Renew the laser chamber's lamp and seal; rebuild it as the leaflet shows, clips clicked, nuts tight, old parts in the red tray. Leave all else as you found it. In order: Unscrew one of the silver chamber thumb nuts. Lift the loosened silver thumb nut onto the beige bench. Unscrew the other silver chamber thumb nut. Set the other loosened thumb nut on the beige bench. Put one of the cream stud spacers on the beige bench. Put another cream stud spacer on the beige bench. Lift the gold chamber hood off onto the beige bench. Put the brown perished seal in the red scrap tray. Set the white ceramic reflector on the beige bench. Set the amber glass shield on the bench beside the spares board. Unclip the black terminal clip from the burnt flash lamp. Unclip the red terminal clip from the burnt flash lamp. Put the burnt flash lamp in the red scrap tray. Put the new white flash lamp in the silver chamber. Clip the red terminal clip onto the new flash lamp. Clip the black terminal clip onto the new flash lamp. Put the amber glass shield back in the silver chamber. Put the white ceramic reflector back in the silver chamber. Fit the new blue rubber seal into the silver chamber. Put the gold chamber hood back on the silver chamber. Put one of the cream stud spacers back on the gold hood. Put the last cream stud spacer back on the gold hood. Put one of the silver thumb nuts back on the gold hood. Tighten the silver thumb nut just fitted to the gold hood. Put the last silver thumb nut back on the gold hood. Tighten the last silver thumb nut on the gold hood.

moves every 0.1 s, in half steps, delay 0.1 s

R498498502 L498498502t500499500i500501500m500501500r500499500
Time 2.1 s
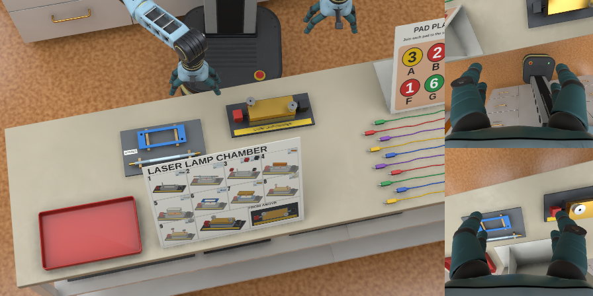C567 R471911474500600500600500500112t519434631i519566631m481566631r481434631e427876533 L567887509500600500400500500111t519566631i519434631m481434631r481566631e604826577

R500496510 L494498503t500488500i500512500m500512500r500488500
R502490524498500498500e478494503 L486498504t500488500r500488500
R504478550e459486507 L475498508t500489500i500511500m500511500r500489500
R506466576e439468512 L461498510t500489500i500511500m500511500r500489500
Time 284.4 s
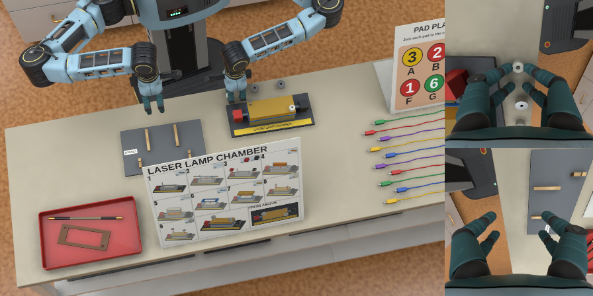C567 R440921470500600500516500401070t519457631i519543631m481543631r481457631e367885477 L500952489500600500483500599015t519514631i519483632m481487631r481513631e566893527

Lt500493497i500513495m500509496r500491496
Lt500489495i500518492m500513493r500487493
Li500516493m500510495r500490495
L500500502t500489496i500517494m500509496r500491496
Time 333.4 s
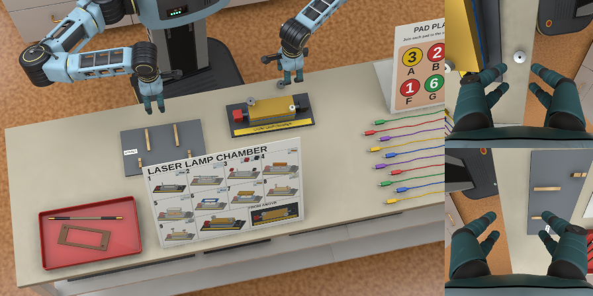C567 R441921470500600500516500401070t519457631i519543631m481543631r481457631e367885477 L541937498500600500479500598036t519526631i519474631m481475631r481526631e584891560

L500514502500506500500
hold
hold
hold
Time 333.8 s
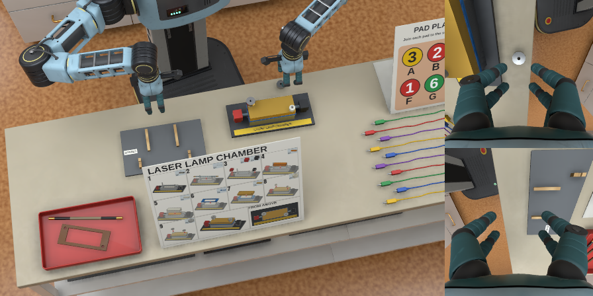C567 R441921470500600500516500401070t519457631i519543631m481543631r481457631e367885477 L541940498500600500483500599036t519526631i519474631m481475631r481526631e584892561

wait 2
L498516502
L498532502
L498550502
L500556500
L500548502
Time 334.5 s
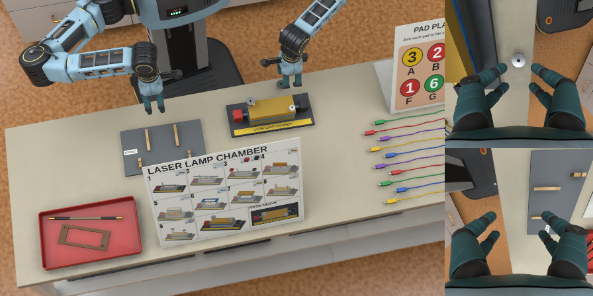C567 R441921470500600500516500401070t519457631i519543631m481543631r481457631e367885477 L541945498500600500483500598036t519526631i519474631m481475631r481526631e584894561

L498536502
L498522502
L498514502
hold
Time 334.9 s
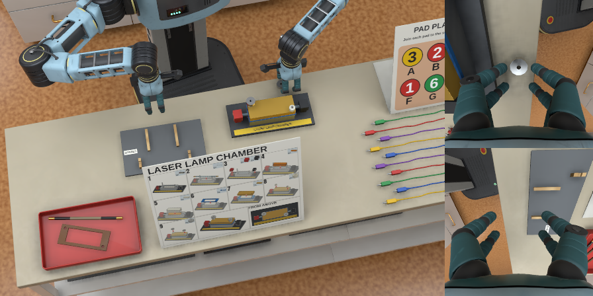C567 R441921470500600500516500401070t519457631i519543631m481543631r481457631e367885477 L541951498500600500483500598036t519526631i519474631m481475631r481526631e584896561

hold
hold
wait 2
Lt500489500i500510500m500510500r500490500
Lt500494498i500509498m500508498r500492498
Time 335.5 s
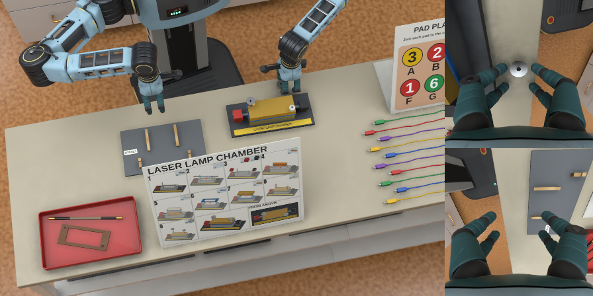C567 R441921470500600500516500401070t519457631i519543631m481543631r481457631e367885477 L541952498500600500483500599036t519526631i519474631m481475631r481526631e584896561

Lt500488496i500518494m500517494r500482494
Lt500485494i500525490m500523490r500477490
Li500522491m500519492r500481492
Lt500485495i500522491m500511496r500489496
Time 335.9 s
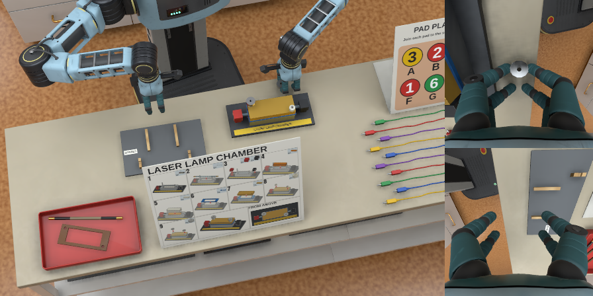C567 R441921470500600500516500401070t519457631i519543631m481543631r481457631e367885477 L541952498500600500483500598021t519519630i519482630m481492626r481509626e584896561

L500488500r500492497
L500470500
L500454500500486500500
L498446500500460500500
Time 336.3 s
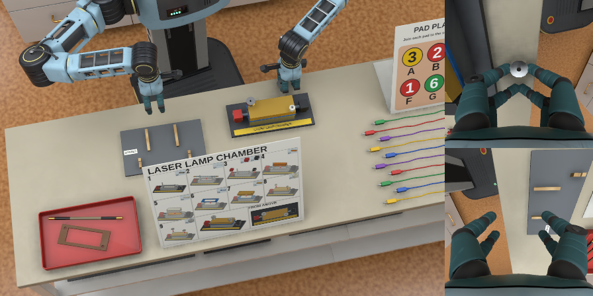C567 R441921470500600500516500401070t519457631i519543631m481543631r481457631e367885477 L541949498500600500483500598021t519519630i519481630m481494626r481506626e584895561

L498442502500424500500e501478494
L498442500500392500500e497472494
L500442498500372500500
L501446492500362500500
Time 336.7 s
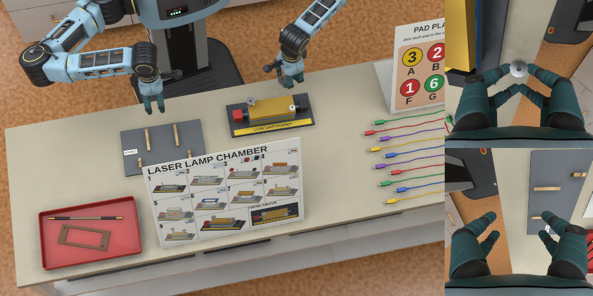C567 R441921470500600500516500401070t519457631i519543631m481543631r481457631e367885477 L541941498500600500451500587021t519519630i519481630m481494626r481506626e584893561

L504448485500358500500
L505450479500356500500
L506452475500356500500
L505456471500356500500
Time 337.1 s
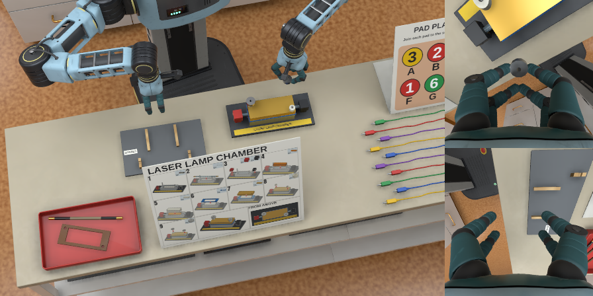C567 R441921470500600500516500401070t519457631i519543631m481543631r481457631e367885477 L542932495500600500401500516021t519519630i519481630m481494626r481506626e583889557

L506462465500356500500e489478469
L507470456500356498500
L510478450500356498500
L510482448500358498500
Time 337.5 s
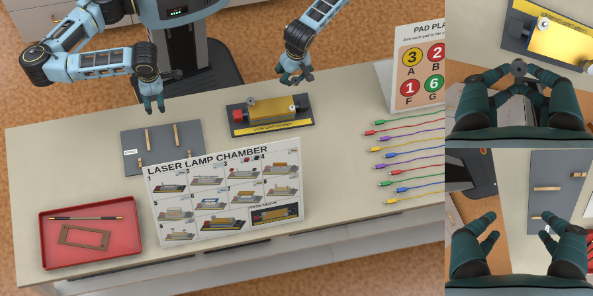C567 R441921470500600500516500401070t519457631i519543631m481543631r481457631e367885477 L543926488500600500421500438021t519519630i519481630m481494626r481506626e581886552

L511486445500358500500
L511488445500356500500
L511492445498356500500e480486461
L511494445498356498500e478482461
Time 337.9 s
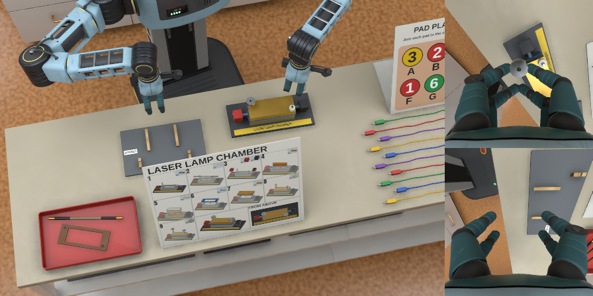C567 R441921470500600500516500401070t519457631i519543631m481543631r481457631e367885477 L545924479499600501491501400021t519519630i519481630m481494626r481506626e578884545

L510496448498356498500
L509500454500356498500
L508504460500356498500
L507508466500358498500
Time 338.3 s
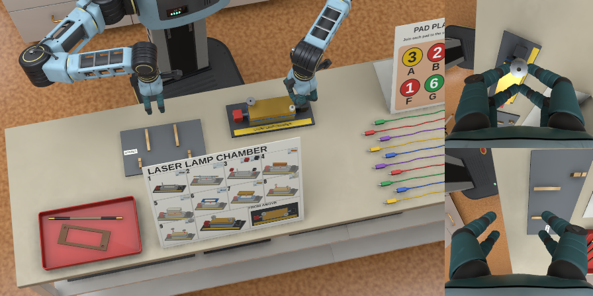C567 R440921470500600500516500401070t519457631i519543631m481543631r481457631e367885477 L546923471500600501559501419021t519519630i519481630m481494626r481506626e575882541

L505508471498358498500
L504510475498358500500
L505510481498356500500
L504510489500356500500
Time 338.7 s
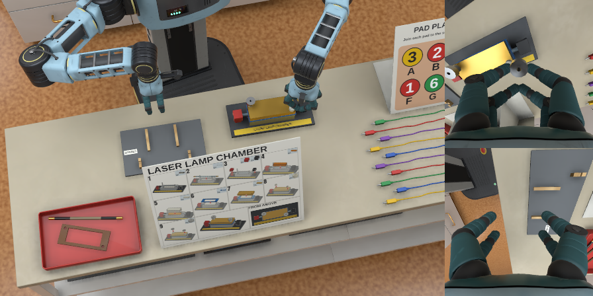C567 R440921470500600500516500401070t519457631i519543631m481543631r481457631e367885477 L548925466500600500599500487021t519519630i519481630m481494626r481506626e573882537

L501508494500368500500
L500508498500390500500e498496498
L500508498498424500500e497494496
L500508500498458500500
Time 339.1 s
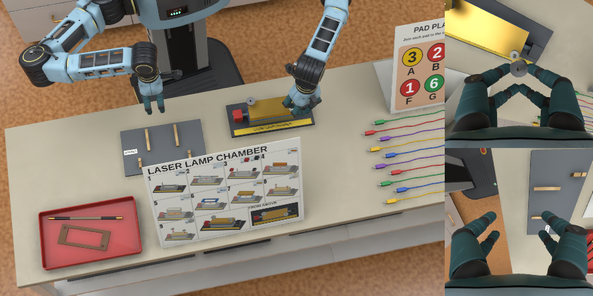C567 R440921470500600500516500401070t519457631i519543631m481543631r481457631e367885477 L548927464500600500577500564021t519519630i519481630m481494626r481506626e572882536

hold
L500502502
hold
L500500502500500500500t500487496i500523490
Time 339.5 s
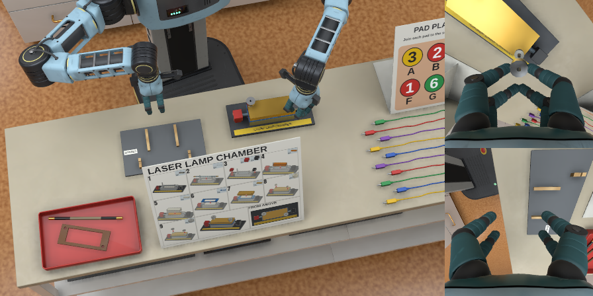C567 R440921470500600500516500401070t519457631i519543631m481543631r481457631e367885477 L548928463500600499569501573021t519519630i519481630m481494626r481506626e572882536

hold
hold
L493500509
L486502514
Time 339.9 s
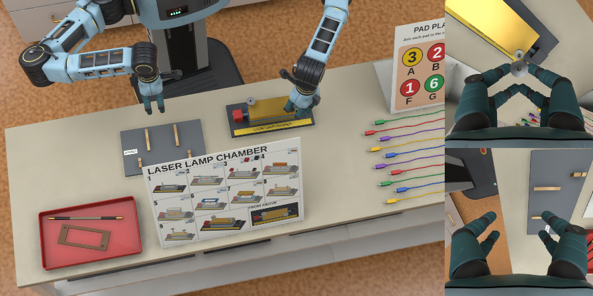C567 R440921470500600500516500401070t519457631i519543631m481543631r481457631e367885477 L548928463500600500569501573021t519519630i519482630m481494626r481506626e572882536

L486506516
L488510512502500500500
L495512507
L497512505
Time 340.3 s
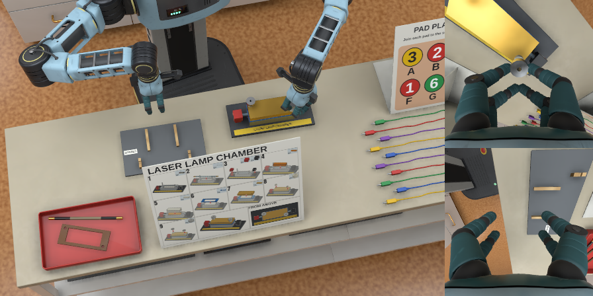C567 R440921470500600500516500401070t519457631i519543631m481543631r481457631e367885477 L546929465500600500569500573021t519519630i519482630m481494626r481506626e573882537

L498512502
L499512504
L500510502
L500508502
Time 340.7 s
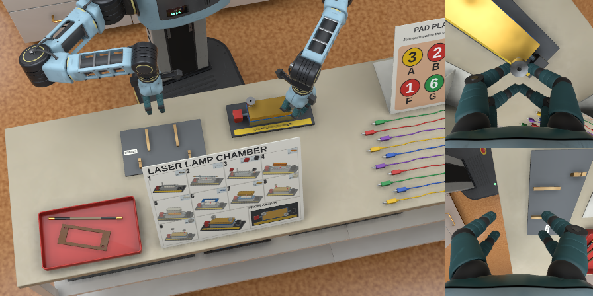C567 R440921470500600500516500401070t519457631i519543631m481543631r481457631e367885477 L546932466500600500569500573021t519519630i519482630m481494626r481506626e573883537

L500506502
hold
hold
L494500499500548500500
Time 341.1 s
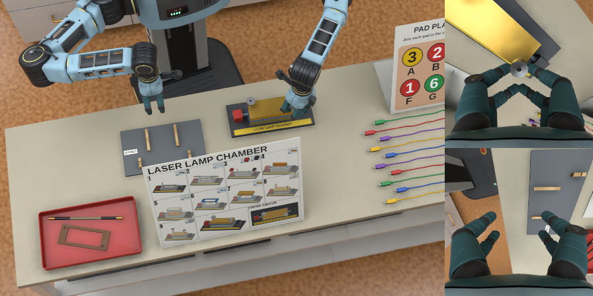C567 R440921470500600500516500401070t519457631i519543631m481543631r481457631e367885477 L546932465500600500569500573021t519519630i519482630m481494626r481506626e573883537

L487500496500598500500
L479500495500638500500
L475500498498652500500
L476500502498656500500
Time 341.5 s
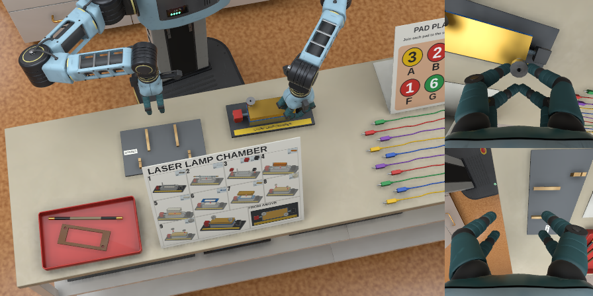C567 R440921470500600500516500401070t519457631i519543631m481543631r481457631e367885477 L544932464500600501596500530021t519519630i519482630m481494626r481506626e572884536

L475500508498656500500
L478500514500656500500
L481500517500656500500
L483500521500658500500e503498504
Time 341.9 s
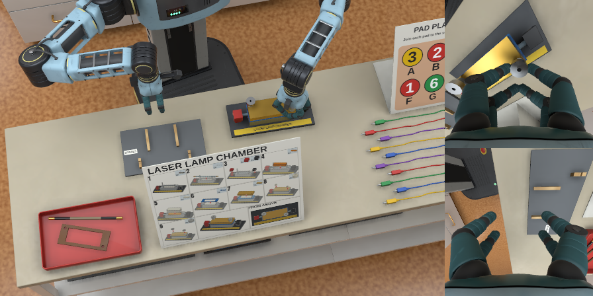C567 R440921470500600500516500401070t519457631i519543631m481543631r481457631e367885477 L539932465500600500577500437021t519519630i519482630m481494626r481506626e572885535

L488500524500656500500
L494500527500656500500
L501500528500656500500
L504500528500656500500
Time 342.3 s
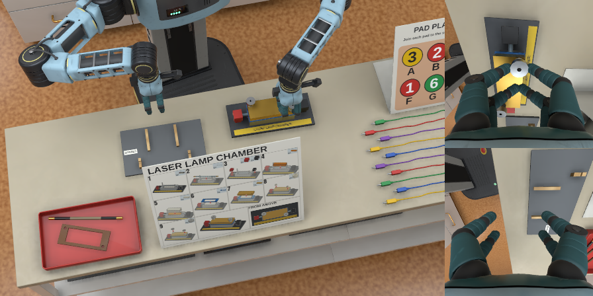C567 R440921470500600500516500401070t519457631i519543631m481543631r481457631e367885477 L538932468500600500511500401021t519519630i519482630m481494626r481506626e572885536

L510500527500656500500
L514500522500654500500
L519500519500654500500
L523500515500654500500
